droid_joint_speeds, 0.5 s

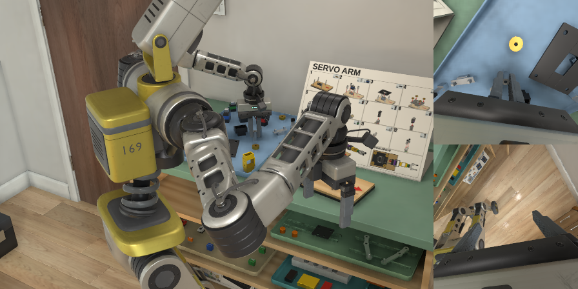R joints 98 110 -75 134 -76 109 -154, 220 -409 249, 0 0 -100, 0 -100 0, 110. L joints 79 56 -99 87 -95 72 -83, 471 327 31, 0 -1 -100, -90 43 0, 13. Torso joints 414. Base. Camera -344 -1146 876, 37 81 -46, 90 -44 -6

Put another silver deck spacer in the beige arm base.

[-0.01, 0.01, -0.01, 0.01, -0.01, -0.02, -0.01, 0.00, 0.17, 0.04, 0.00, 0.12, 0.07, 0.15, 0.05, 1.00, 0.005, 0.000, 0.000, 0.000]
